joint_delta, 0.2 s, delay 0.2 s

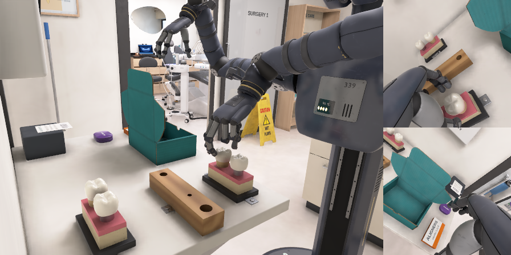R joints -58 84 113 108 96 -107 13, 337 -492 303, 0 0 -100, 100 0 0, 96, tips 15 -12 123, 21 106 124, 4 106 125, -13 107 122, -28 104 102. L joints 114 2 -104 105 73 -78 104, 459 -103 100, 0 -1 -100, -100 6 0, 56, tips 15 -11 124, 24 -82 126, 7 -82 125, -10 -40 65, -21 -40 59. Torso joints 601. Camera 912 346 346, -59 -75 -30, -79 61 2

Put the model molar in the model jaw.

R500499500501500500501500 L561538555508575468451504t500502500i500497500m500497500r500500500l500501501
